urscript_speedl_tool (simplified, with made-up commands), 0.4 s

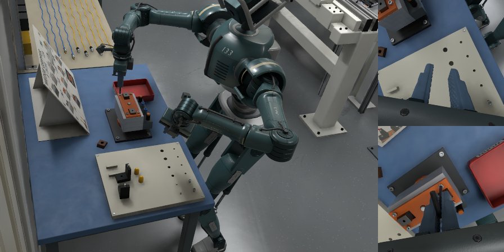R -137 1003 1389, 0 100 0, 0 0 100, 5. L 70 999 1123, -17 88 45, 91 31 -26, 24. Base. Camera 1155, 9 65 76, 99 -13 0

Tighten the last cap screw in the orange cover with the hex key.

right: speedl(in_tool([0.000, 0.000, 0.000, 0.00, -0.01, 2.07]), a=5)
right: rq_move(255)
left: speedl(in_tool([0.000, 0.000, 0.000, 0.00, 0.00, 0.00]), a=5)
left: rq_move(199)
set_base([0.000, 0.000, 0.000])
